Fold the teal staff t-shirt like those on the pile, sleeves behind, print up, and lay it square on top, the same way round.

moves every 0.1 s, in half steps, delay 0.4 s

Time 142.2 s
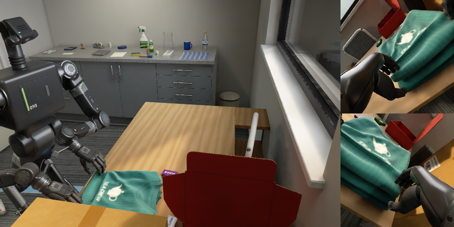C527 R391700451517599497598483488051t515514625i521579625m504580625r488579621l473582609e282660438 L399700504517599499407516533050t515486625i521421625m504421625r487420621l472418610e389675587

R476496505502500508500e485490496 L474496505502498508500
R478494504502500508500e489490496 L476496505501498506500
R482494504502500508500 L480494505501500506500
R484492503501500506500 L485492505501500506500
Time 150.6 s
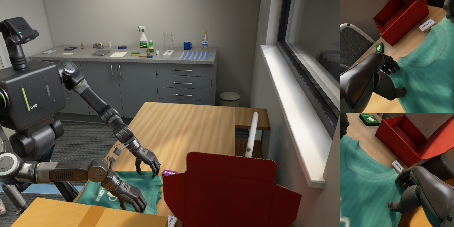C527 R455698445500600500600500491051t515514625i521579625m504580625r488579621l473582609e353640437 L464699497500600500405500530050t515486624i521421625m504421625r487420621l472418610e408661577

R496510502 L499510503
R498510501 L498510501
R499510503 L498510501
R499510503 L498512501
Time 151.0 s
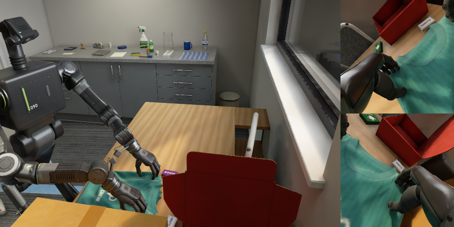C527 R455700445500600500600500490051t515514625i521579625m504579625r488579621l473582609e353641438 L464701497500600501405500530050t515486624i521421625m504421625r487420621l472418610e408662576

R498496501 L498496501
hold
Rt501501500 L499496503
hold
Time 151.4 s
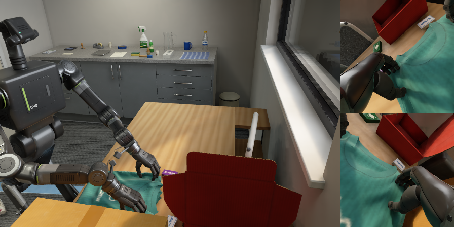C527 R454702445501600500600499490050t514514625i521579625m504579625r488579621l473582609e353642439 L464703497500600500405500530050t514486624i521421625m504421625r487420621l472418610e407662576

Lt501501500
hold
hold
R499498503m500500501
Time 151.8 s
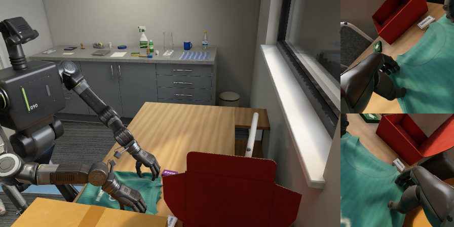C527 R454702445500600500600500490050t515514625i521579625m504579625r488579621l473582609e353641438 L464702497500600500405500530050t515485624i521421625m504421625r487420621l472418610e407662576

hold
R499500503 L498500501
Lt501500500
hold
R499500503m500501500 L499500503
hold
R499502503 Lt501501500
R498500501m500501500 L498500501
R497500499 L497502499
Ri501501501 L497502495
R498500496t500500499m500501500 L497500493
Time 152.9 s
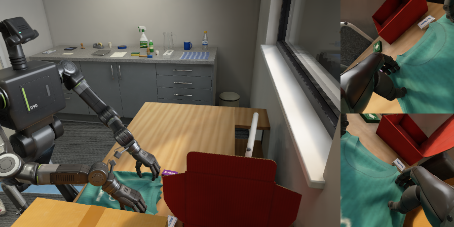C527 R454702445501600500600499490050t515514625i521579625m504579626r488579621l473582609e353641439 L464702497500600500405500530050t515486624i521421625m504421625r487420621l472418610e407662576

L497498493
R497500495 L497500493
R497500495 L496500491
Rt500500501 L496500491
R497502495 L496498491
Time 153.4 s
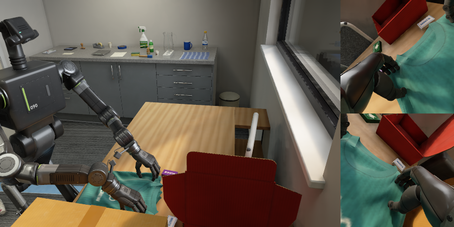C527 R454702445501600500600499490050t515515624i521579626m504580625r488579621l473582609e353641439 L464703496500600501405500530050t515486624i521421625m504421625r487420621l472418610e407662575

R497500493i499501499 L496498491m500499499
L496498491t502500500
R497500493
hold
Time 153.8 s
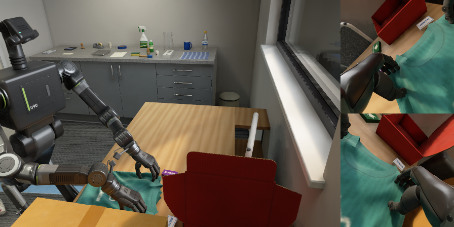C527 R454702445501600500600499491050t515514624i522579626m504580625r488579621l473582609e353641438 L464703495500600501404500530051t514486624i521421625m504421625r487420621l472418610e407662574

Rm500499500 L497500499t502499501m500500501
Rt499500500
hold
hold
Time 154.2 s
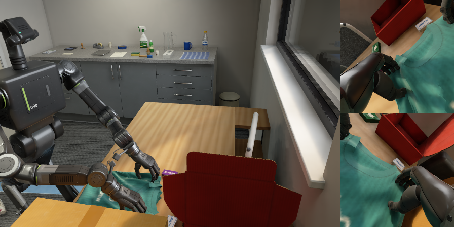C527 R454702444501600500600499490051t516514625i521580625m504580625r488579621l473582609e353641438 L463703494500600501405500530051t515486624i521421625m504420624r487420621l472418610e407661573

hold
Ri500499501
Lt502500499
Rt498500500
R497498499 L498496501
R497492499 L498490501t501500500
R497482497 L498480501m500501500
R497472499i500500499 L500472500
R498464501t500500499 L500464500
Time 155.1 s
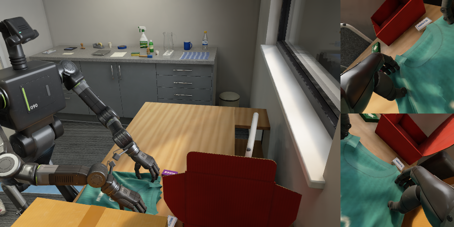C527 R454702444501600500600499490050t515514625i521579626m504579625r488579621l473582609e353641438 L463703494500600501405500530050t516486624i521421625m504420625r487420621l472418610e407661573

R497458503t501500500 L498458501t499500500
R496456502 L497456503
R493454503 L494456505
R489456505 L492456506
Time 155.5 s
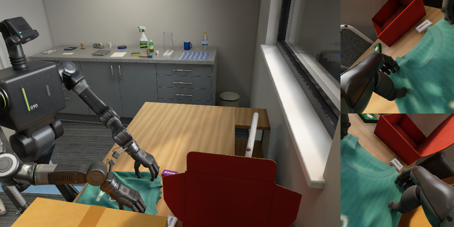C527 R454698443500600500600500490050t514514624i521579625m504579625r488579621l473582609e352640437 L463699493500600501405500530050t516486624i521421625m504421625r487420621l472418610e408661573

R483458506 L487456506
R478460506 L484458509
R477464506 L483464510
R478468506 L483468510
